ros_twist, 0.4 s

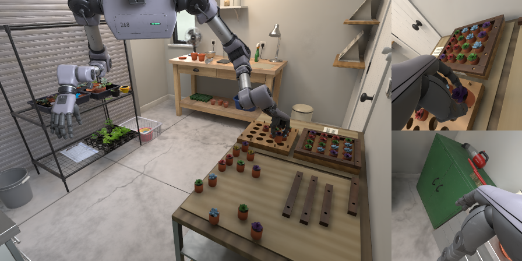R 259 -290 214, 0 0 -100, 100 0 0, 96, tips 15 -12 123, 26 105 124, 5 106 125, -16 106 122, -40 102 103. L 202 585 113, 0 0 -100, 26 -97 0, 16, tips 15 -25 124, 22 -68 125, 5 -45 63, -12 -43 56, -28 -40 51. Base. Camera 1100 166 622, -88 4 -46, 5 100 -2

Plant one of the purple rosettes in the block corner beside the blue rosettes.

right_twist: {linear: {x: 0.000, y: 0.000, z: 0.000}, angular: {x: 0.00, y: 0.00, z: 0.00}}
right_gripper: {position: 0.096}
right_thumb: {thumb_x: 0.000, thumb_y: 0.000, thumb_z: 0.000}
right_index: {index_x: 0.000, index_y: 0.000, index_z: 0.000}
right_middle: {middle_x: 0.000, middle_y: 0.000, middle_z: 0.000}
right_ring: {ring_x: 0.000, ring_y: 0.000, ring_z: 0.000}
right_little: {little_x: 0.000, little_y: 0.000, little_z: 0.000}
left_twist: {linear: {x: -0.086, y: 0.073, z: -0.003}, angular: {x: 0.00, y: 0.00, z: 0.00}}
left_gripper: {position: 0.001}
left_thumb: {thumb_x: 0.000, thumb_y: 0.000, thumb_z: 0.000}
left_index: {index_x: 0.000, index_y: 0.000, index_z: 0.000}
left_middle: {middle_x: 0.000, middle_y: 0.000, middle_z: 0.000}
left_ring: {ring_x: 0.000, ring_y: 0.000, ring_z: 0.000}
left_little: {little_x: 0.000, little_y: 0.000, little_z: 0.000}
cmd_vel: {linear: {x: 0.000, y: 0.000}, angular: {z: 0.000}}
